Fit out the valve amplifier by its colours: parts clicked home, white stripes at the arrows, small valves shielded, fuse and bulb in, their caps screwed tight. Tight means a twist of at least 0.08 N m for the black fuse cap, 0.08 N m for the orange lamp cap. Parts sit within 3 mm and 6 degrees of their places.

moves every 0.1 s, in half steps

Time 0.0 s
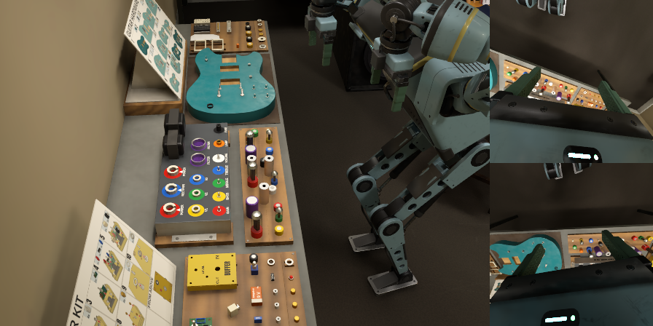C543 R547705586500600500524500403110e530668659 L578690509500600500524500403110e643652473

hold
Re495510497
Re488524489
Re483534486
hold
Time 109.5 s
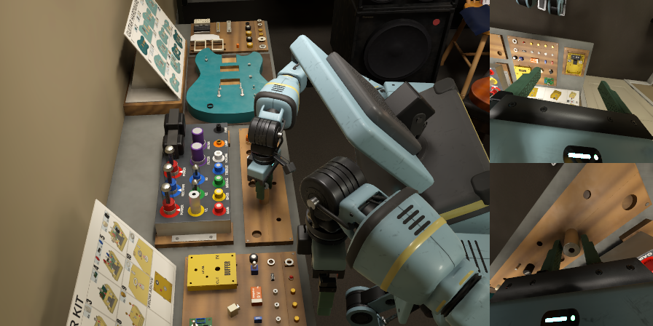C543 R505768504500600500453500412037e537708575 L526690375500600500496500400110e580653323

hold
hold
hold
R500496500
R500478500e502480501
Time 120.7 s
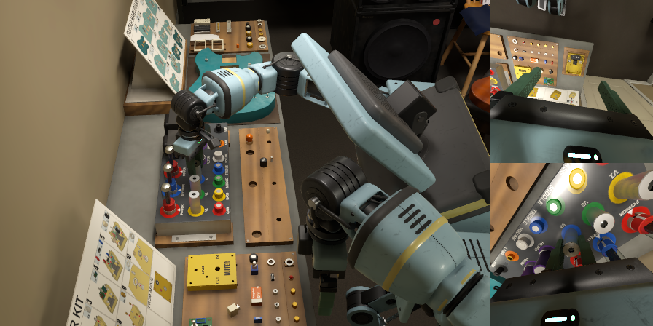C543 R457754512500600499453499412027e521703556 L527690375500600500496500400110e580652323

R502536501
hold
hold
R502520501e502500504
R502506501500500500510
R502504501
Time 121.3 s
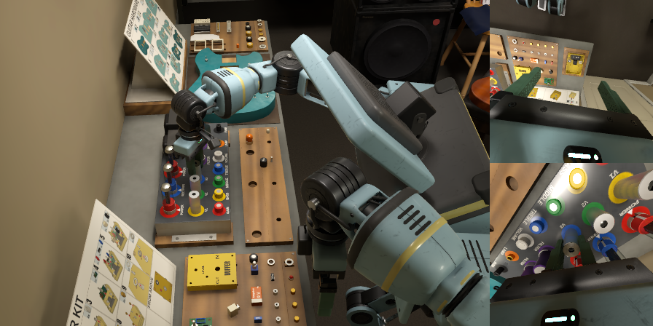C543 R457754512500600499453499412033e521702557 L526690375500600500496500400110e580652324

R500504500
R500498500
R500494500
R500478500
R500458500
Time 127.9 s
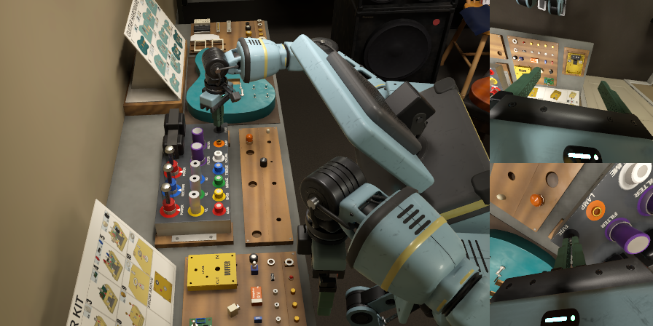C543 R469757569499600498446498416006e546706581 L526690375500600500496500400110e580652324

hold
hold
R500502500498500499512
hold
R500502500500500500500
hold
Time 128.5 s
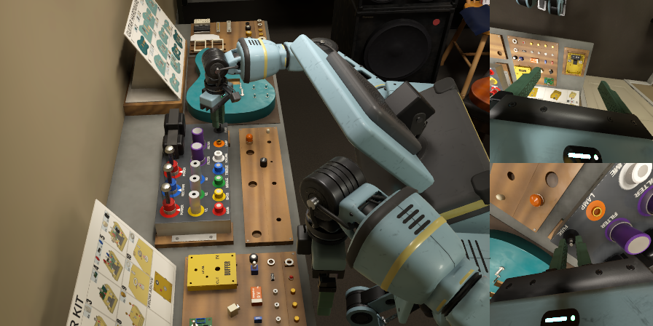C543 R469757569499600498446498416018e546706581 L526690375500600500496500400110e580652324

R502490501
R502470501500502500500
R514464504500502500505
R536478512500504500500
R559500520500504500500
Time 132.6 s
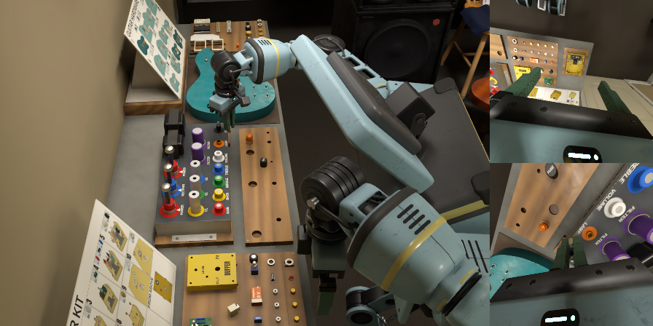C543 R476752557501600499438500421009e551705584 L526690375500600500496500400110e580652324

R448504458
R469516475
R485512490
R495504497
hold
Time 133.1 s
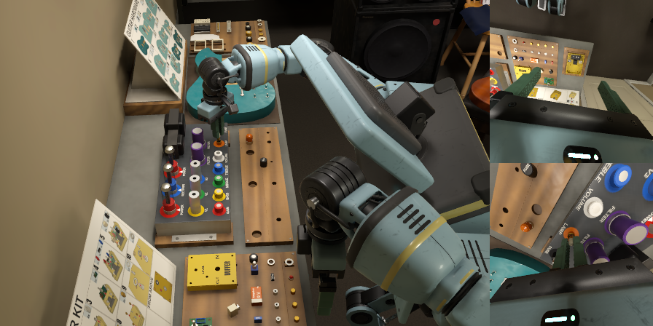C543 R470754552500600499438500421009e543705579 L526690375500600500496500400110e580652324

hold
R501506503e502496501
R501514503e502498501
R501518503
R502522501
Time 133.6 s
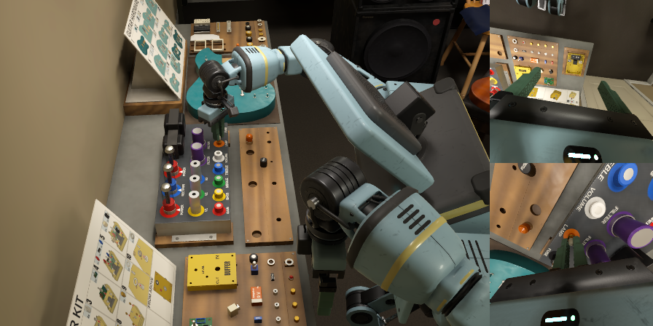C543 R470757552500600499438499421009e543705579 L526690375500600500496500400110e580652324

R500522500
R500522500
R500530500
R502538501
R502540501
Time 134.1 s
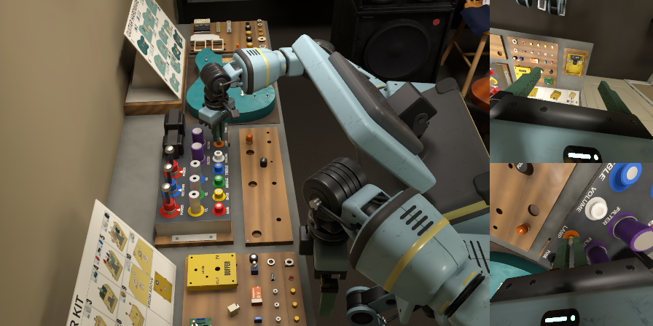C543 R470759552499600499438499421010e543706579 L527690375500600500496500400110e580652324

hold
hold
R502520501
R502506501499500497511
R502504501
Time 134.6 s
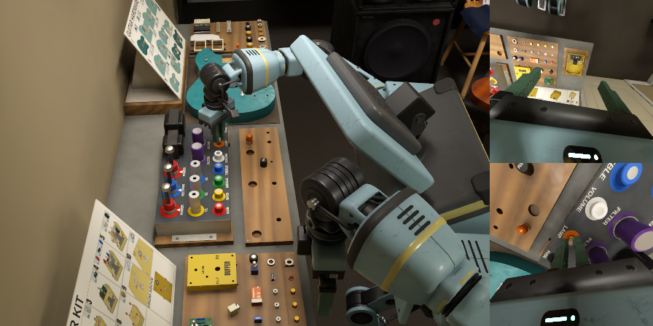C543 R470759552500600499438499421020e543707579 L526690375500600500496500400110e580652324

R500502500
hold
R498494499
R500480500500498500500
R503466499500498500513
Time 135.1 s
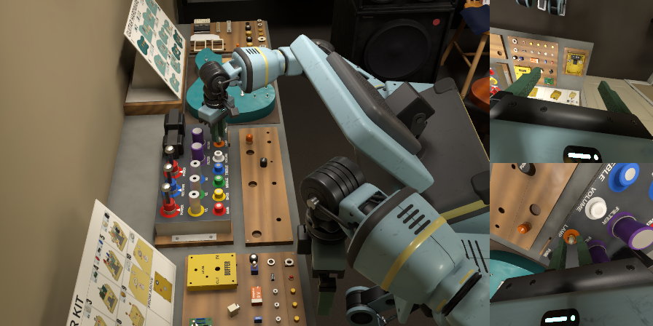C543 R470756552500600499439499421021e543706579 L526690375500600500496500400110e580652324

R518466495500496500500
R537478488500492500500
R559500484500490500500
R577518479500492500500
R583532476501492498500e555506529
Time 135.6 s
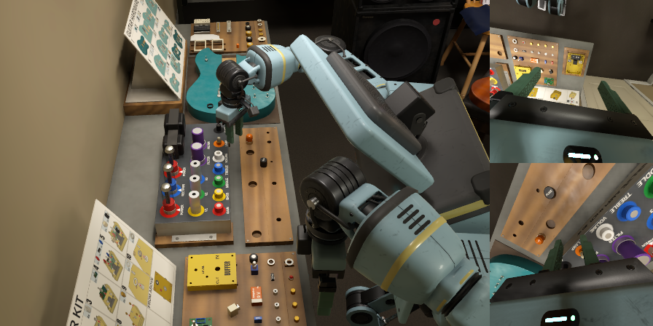C543 R485755548499600500445499417033e552706585 L526690375500600500496500400110e580652324

R582538475499492497500
R579542476498492499500
R571542480500492500500
R552534484500492500500
R534528489499492497500
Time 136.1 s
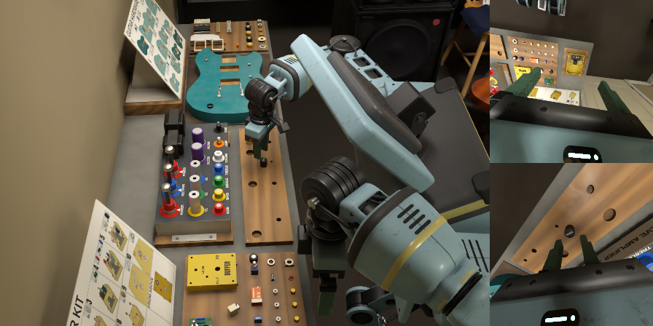C543 R503766543500600500452500413033e565709590 L526690375500600500496500400110e580652324

R515514496
R506504499500498500500
hold
hold
R499518502
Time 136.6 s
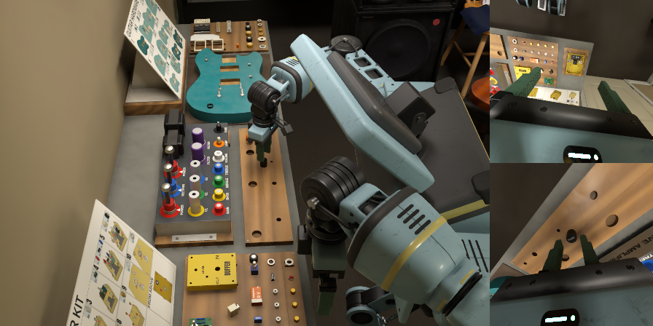C543 R504767542500600500453500412033e566709590 L526690375500600500496500400110e580652324

R499534502
R500536500
R500528500
R498516499
hold
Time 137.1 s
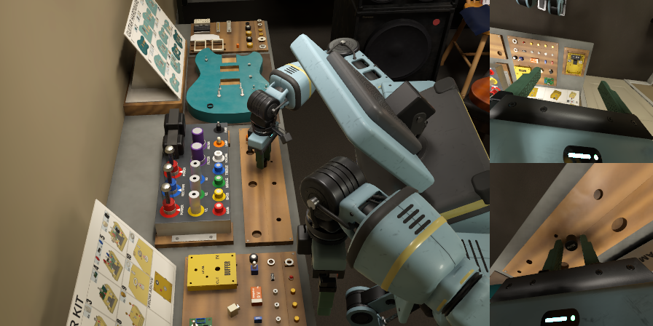C543 R504775542500600500453500412033e565711590 L526690375500600500496500400110e580652324

R500500500
R500500500500500500483
hold
hold
hold
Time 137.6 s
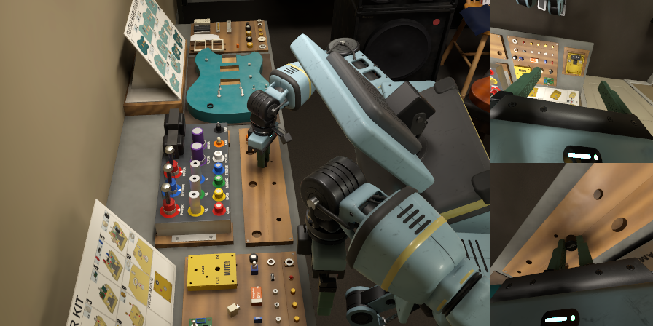C543 R504775542500600500453500412021e565711590 L526690375500600500496500400110e580652324

R500496500
R500478500500500500494
R500460500
R495454504500496500500
R484452513500492500500
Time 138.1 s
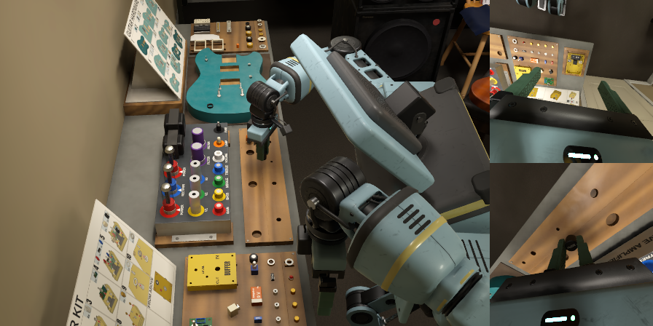C543 R503766543500600500455500411021e566710590 L526690375500600500496500400110e580652324

R465452527498490499500e486482496
R445454540500488500500
R435456548500488500500
R431458553500488500500
R426462557502488501500
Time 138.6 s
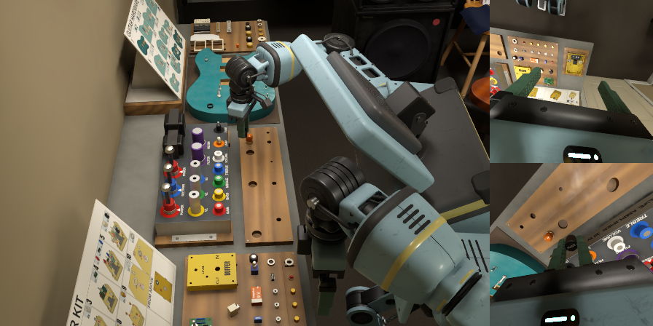C543 R487753555500600499465499406021e559706588 L526690375500600500496500400110e580652324

R424468557502488501500
R427474555502490501500
R435484551502490501500
R450500539502488501500e467490481
R469512525502488501500
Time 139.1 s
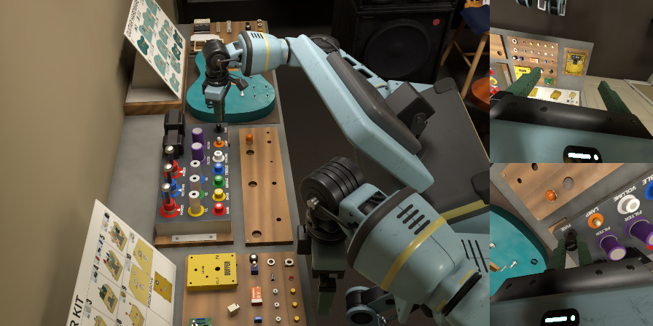C543 R470750568501600499476499403021e547703581 L526690375500600500496500400110e580652324

R485510512
hold
hold
hold
R500506500
R499514502
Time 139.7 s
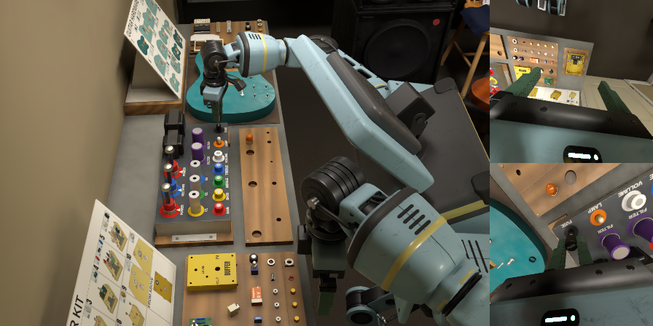C543 R469751569500600499477499403021e546704581 L526690375500600500496500400110e580652324

R499518502
R500516500
R501516498
R500516500
R502516501
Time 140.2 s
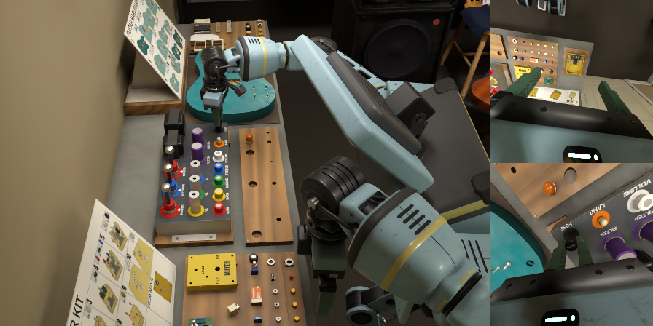C543 R469755569500600500477500403021e546705581 L526690375500600500496500400110e580652324

R502514501500506500500
R500508500500544500500
R500504500500584500500
R500504500500600500500
R502504501500604500500
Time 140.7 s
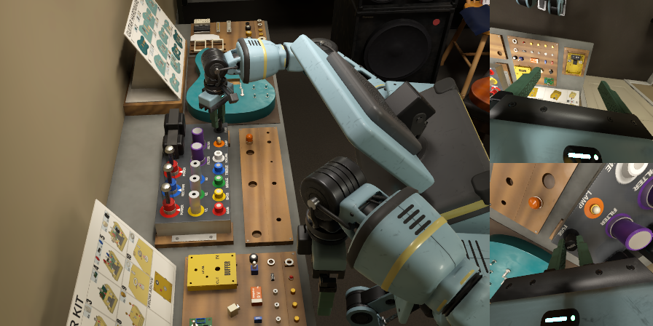C543 R469757569499600499432499427021e546706581 L526690375500600500496500400110e580652324

R502504501502604501500e503496502
R500504500502602501500
R500504500500604500500
R500502500500606500500
R500502500502604501500
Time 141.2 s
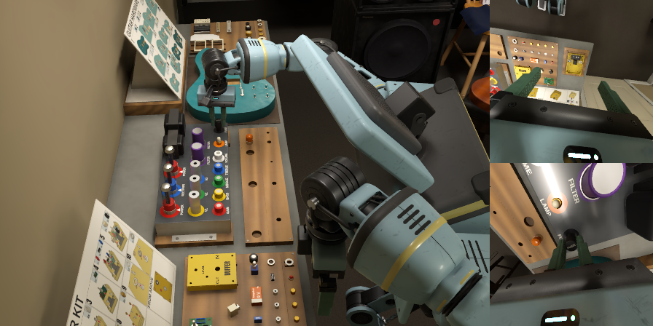C543 R469757569499600500402499517021e546706581 L526690375500600500496500400110e580652324

R500502500502604501500e500494500
R500502500502604501500
R500502500502604501500
R500502500501602503500
R500502500502604501500
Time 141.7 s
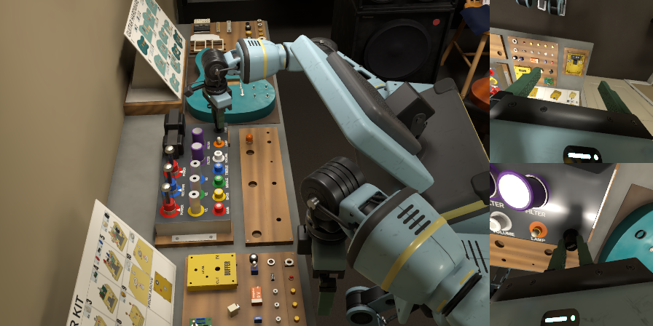C543 R469757569500600500460500592021e546706581 L526690375500600500496500400110e580652324

R500502500502604501500e498496499
R500502500502604501500
R500502500502604501500
R500502500502604501500
R500502500502604501500
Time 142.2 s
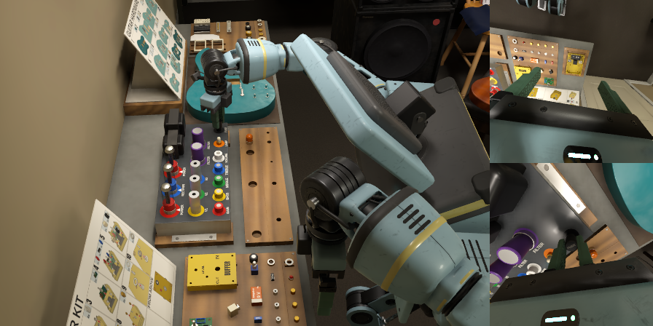C543 R469757569500600500555500583021e546706581 L526690375500600500496500400110e580652324

R500502500502604501500e500494500
R500502500500602500500
R500502500500602500500
R500502500501604498500
R500502500500604500500
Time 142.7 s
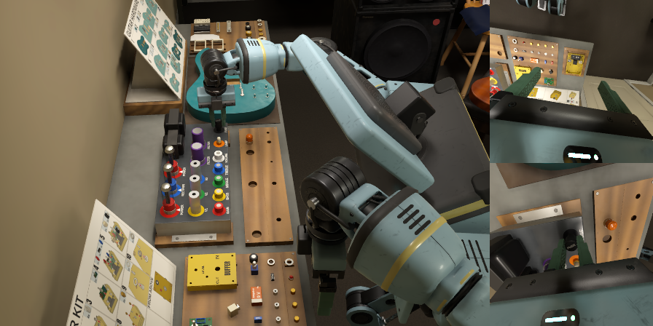C543 R469757569501600500600499500021e545705581 L526690375500600500496500400110e580652324

R500502500502604501500
R500502500500604500500e500494500
R500502500500604500500
R500502500500596500500
R500502500500560500500
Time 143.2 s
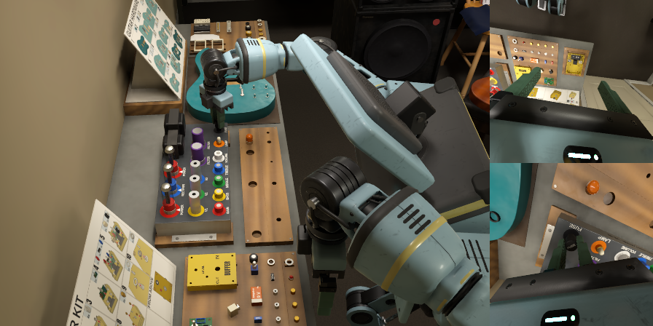C543 R469757569501600499556499417021e546705581 L526690375500600500496500400110e580652324

hold
hold
hold
R500502500500500500510
R500502500500500500509
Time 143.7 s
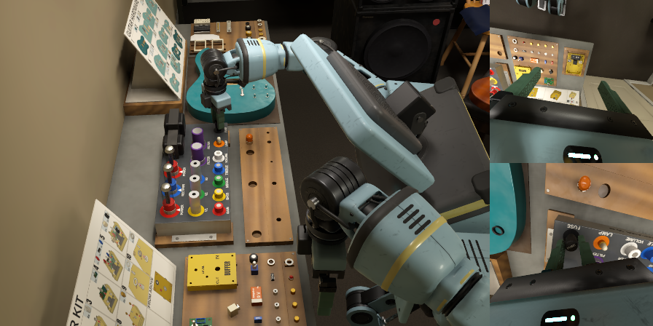C543 R469758569501600499548499412031e546705581 L526690375500600500496500400110e580652324

hold
hold
R500498500500474500500
R500498500500430500500
R500500500500402500500
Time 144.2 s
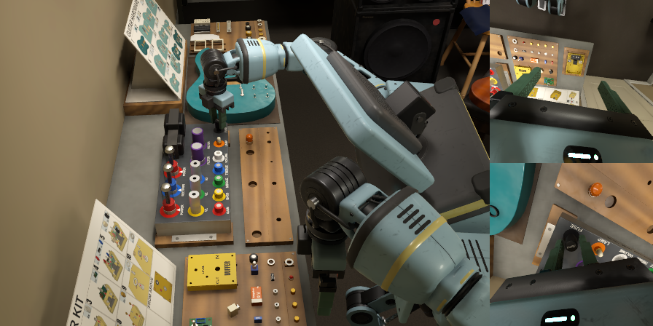C543 R469757569501600499575499434030e546706581 L526690375500600500496500400110e580652324

R500500500500394500500
R500500500500394500500e500494500
R500500500501392498500
R500500500501392498500
R500500500498392499500
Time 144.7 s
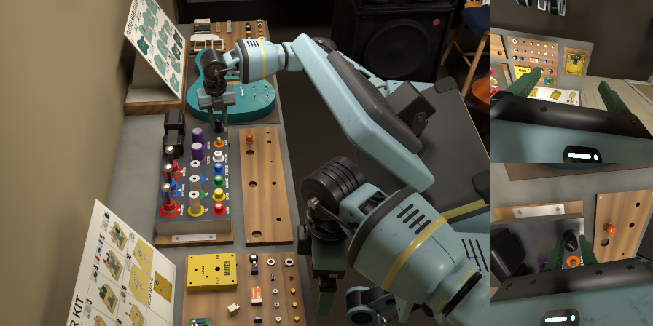C543 R469758569501600501595499530030e545705581 L526690375500600500496500400110e580652324

R500500500498394499500
R502500501500394500500
R500500500500392500500
R500500500500392500500e503494502
R500500500500392500500
